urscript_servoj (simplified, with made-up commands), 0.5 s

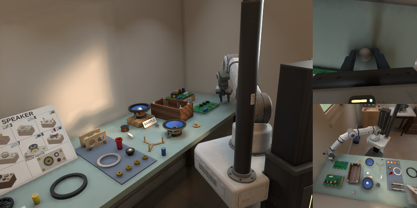R joints 25 69 49 -12 44 -147, 771 -375 826, 22 -27 -94, -77 -64 0, 44. Torso joints 501. Base. Camera -571 571 1394, 90 -27 -33, -31 -95 -8
servoj([0.4447, 1.2122, 0.8486, -0.2139, 0.7644, -2.5732])
rq_move(153)
set_torso([0.501])
set_base([0.000, 0.000, 0.0000])

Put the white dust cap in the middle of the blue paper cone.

servoj([0.4467, 1.2153, 0.8425, -0.2060, 0.7679, -2.5803])
rq_move(190)
